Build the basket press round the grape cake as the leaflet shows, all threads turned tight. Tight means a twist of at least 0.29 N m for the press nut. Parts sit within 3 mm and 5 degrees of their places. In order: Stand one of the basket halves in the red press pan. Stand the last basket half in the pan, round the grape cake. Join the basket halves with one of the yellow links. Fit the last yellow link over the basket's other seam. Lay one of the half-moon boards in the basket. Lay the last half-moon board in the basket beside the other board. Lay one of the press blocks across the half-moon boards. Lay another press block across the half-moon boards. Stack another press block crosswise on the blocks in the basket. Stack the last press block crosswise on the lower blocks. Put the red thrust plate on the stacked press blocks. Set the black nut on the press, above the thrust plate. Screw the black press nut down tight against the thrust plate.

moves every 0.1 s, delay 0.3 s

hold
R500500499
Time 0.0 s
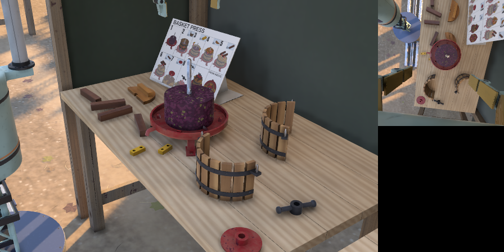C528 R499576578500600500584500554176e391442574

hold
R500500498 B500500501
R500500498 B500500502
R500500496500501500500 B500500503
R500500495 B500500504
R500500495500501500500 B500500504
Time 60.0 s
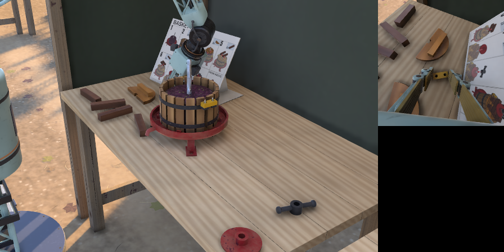C528 R478682666462587532564499577054e453508622

hold
hold
hold
R500499500
R500492500
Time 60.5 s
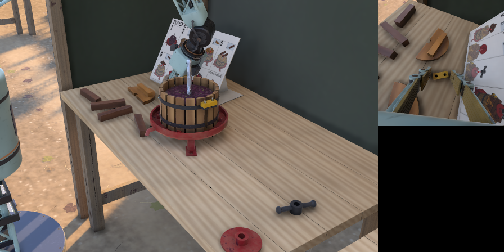C528 R478682666462587532564499577067e453508622

R500484500
R500479500499498498503
R500480500497495495500
R500478500495492491500
R499476500494490489500
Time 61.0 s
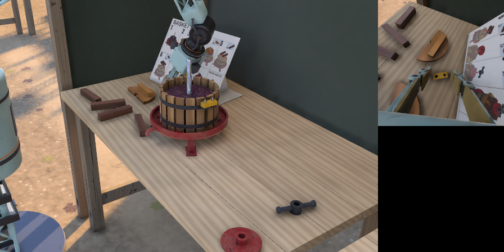C528 R478678666462587532564499577067e450503621

R497479502494490489500
R497486503494491491500
R497500503493491492500
R498511502493491492500
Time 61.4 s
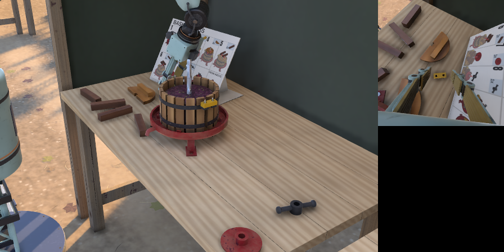C528 R478669666470593523555496584070e440491626

R498517501494492493500
R499514500495494494500
R500511500496496496500
R500508501498497497500
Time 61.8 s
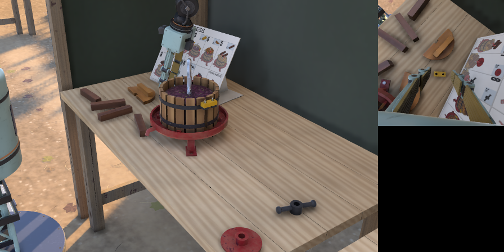C528 R477670667479597512543498590070e436488633

R500505500
hold
hold
hold
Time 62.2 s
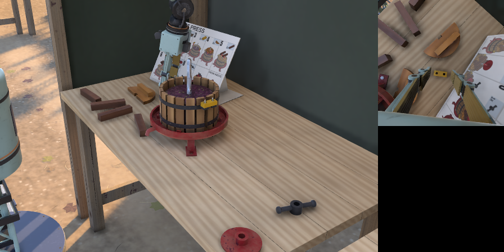C528 R477674667484598507538500593070e435490636

R500505500
R499511500
R499516500
R500517500
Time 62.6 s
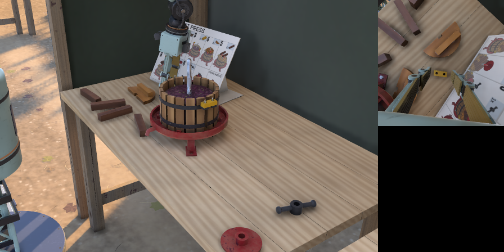C528 R477674667484599507538499593070e436490636

R500515500
R500512500
R500505500
hold
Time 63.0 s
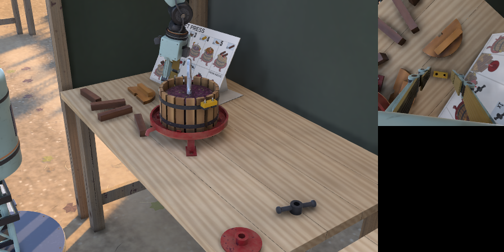C528 R477681667484598507538500593070e439495638

hold
R500500500500500500460
R500500500499500500460
R500500500499500500460
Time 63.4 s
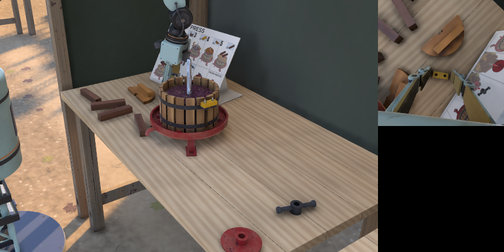C528 R477683667484598507538500593070e439496638

R500500500500500500460
R500500500500500500490
R500500500500500500490
R500499500500500500490
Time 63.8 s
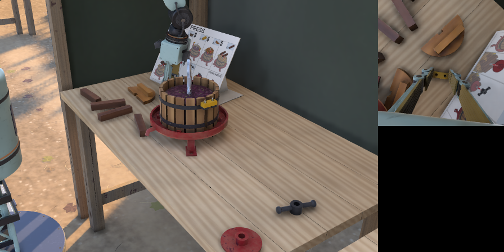C528 R477683667484599506538500593051e439496638

R500491499
R500482498500501500500
R500470493500504500500
R501463486500507500500
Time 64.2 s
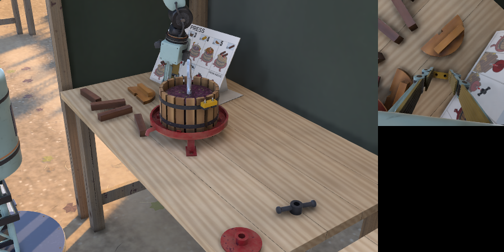C528 R477683667484599506538500593051e439495638

R503457477500511501500
R504456470500513501500
R504457466499514501500
R504457464499515501500
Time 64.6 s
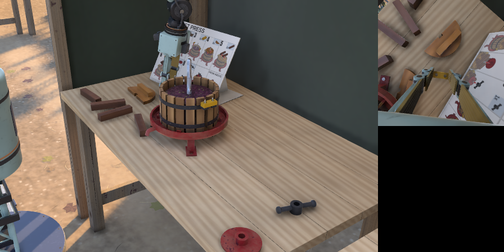C528 R477670663486599508544499590051e432483631

R504459462499515501500
R504460461499514501500
R504461460499514501500
R505463459499514501500
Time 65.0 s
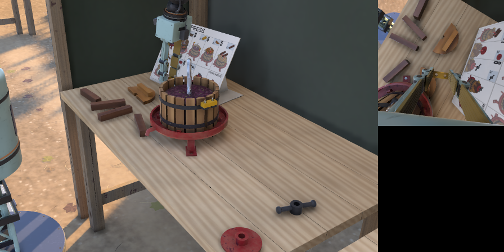C528 R479652649488599511562499578051e424469616

R505468460499513502500
R504474463499512502500
R504487470499508501500
R503498478499505500500
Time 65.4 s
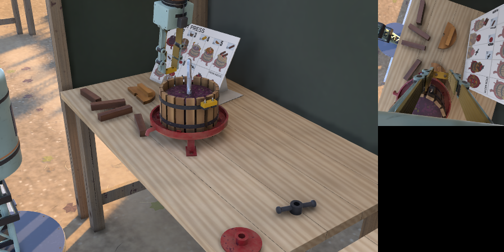C528 R480636632490599514577498564051e416459603

R502506488
R500507495
R500504499499500500500
R500502500
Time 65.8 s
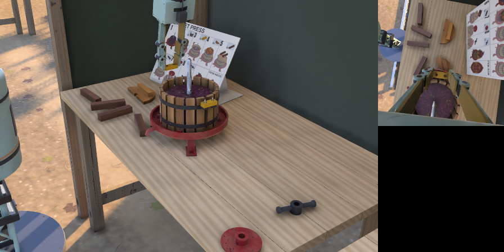C528 R481631621491598516584499555051e415457596

hold
hold
R502505498
R503511497
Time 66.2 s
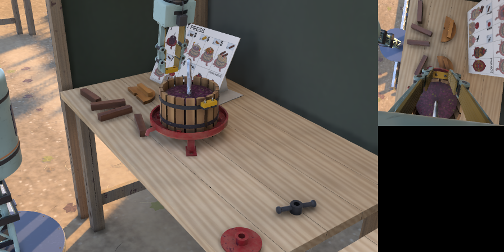C528 R481633620491598515584500555051e416458597

R502514497
R500513499
R500512500
R500513500499499499500
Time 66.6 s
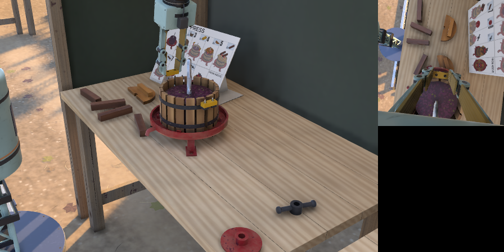C528 R482636619490598515584500555051e418460596

R500511500
R500509500
R500505500
hold
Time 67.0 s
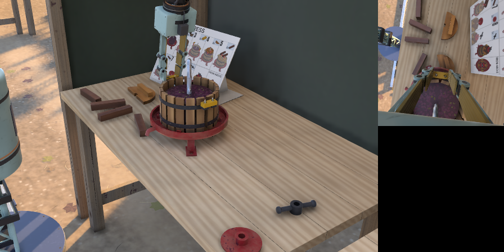C528 R482641619491599514583500555051e421462597

hold
hold
R501501500500500500512
hold
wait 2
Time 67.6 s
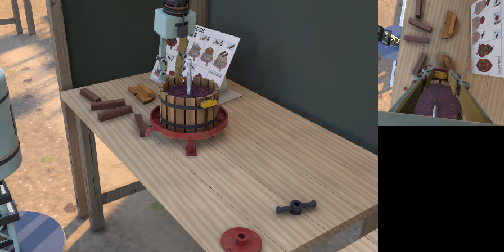C528 R482642619491599514583500555051e422463597

R500498500
R500492500
R499484501500500500476
R497480505
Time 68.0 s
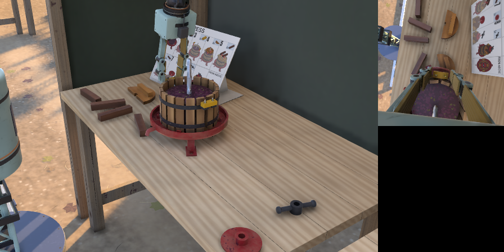C528 R482643619491599514583500555063e422463597

R494481512
R488490523500501500500
R482501533
R479512541500502501500
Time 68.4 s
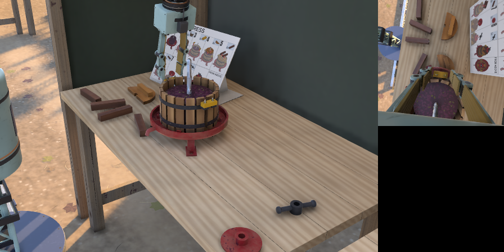C528 R481636621491599514583500555057e417459598

R478518544501502501500
R478522544
R477524543501501500500
R477525542501502500500
